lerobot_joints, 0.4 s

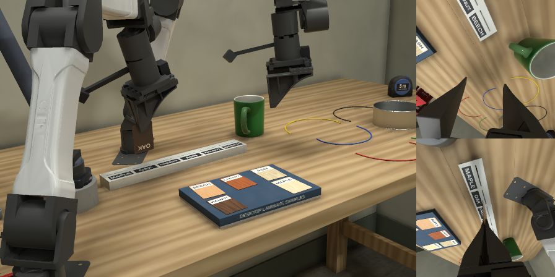R joints 81 29 71 65 98 45, 118 132 109, 17 25 -95, -59 80 10, 0. L joints 1 19 81 74 90 -3, 398 295 121, 10 -1 -100, 7 100 0, 75. Camera 323 -837 397, -7 95 -31, 100 6 -4
{"right_j1.pos": 81.4, "right_j2.pos": 28.6, "right_j3.pos": 70.9, "right_j4.pos": 64.6, "right_j5.pos": 97.8, "right_j6.pos": 44.8, "right_grip.pos": 0, "left_j1.pos": 1.0, "left_j2.pos": 19.1, "left_j3.pos": 81.4, "left_j4.pos": 74.0, "left_j5.pos": 89.6, "left_j6.pos": -3.0, "left_grip.pos": 100}

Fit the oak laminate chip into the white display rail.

{"right_j1.pos": 85.8, "right_j2.pos": 33.8, "right_j3.pos": 65.3, "right_j4.pos": 69.0, "right_j5.pos": 101.4, "right_j6.pos": 48.3, "right_grip.pos": 0, "left_j1.pos": 1.0, "left_j2.pos": 19.1, "left_j3.pos": 81.4, "left_j4.pos": 74.0, "left_j5.pos": 89.6, "left_j6.pos": -3.0, "left_grip.pos": 100}
